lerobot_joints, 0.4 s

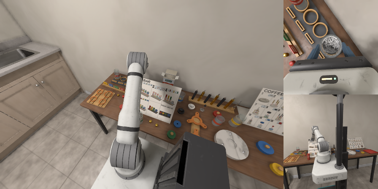R joints 73 54 73 33 35 -67, 349 -687 105, 41 -24 -88, -50 -87 1, 72. Torso joints 476. Base. Head -66 47. Camera -44 77 757, 28 -62 -73, -91 -41 0
{"j1.pos": 72.6, "j2.pos": 54.4, "j3.pos": 73.3, "j4.pos": 33.3, "j5.pos": 35.2, "j6.pos": -67.4, "grip.pos": 66, "t1.pos": 476.1, "forward.pos": 0.0, "left.pos": 0.0, "turn_left.pos": 0.0, "pan.pos": -65.8, "tilt.pos": 47.0}

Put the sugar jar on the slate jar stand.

{"j1.pos": 72.6, "j2.pos": 55.2, "j3.pos": 73.0, "j4.pos": 33.4, "j5.pos": 34.9, "j6.pos": -67.5, "grip.pos": 57, "t1.pos": 476.1, "forward.pos": 0.1, "left.pos": 0.0, "turn_left.pos": 0.0, "pan.pos": -65.7, "tilt.pos": 47.0}
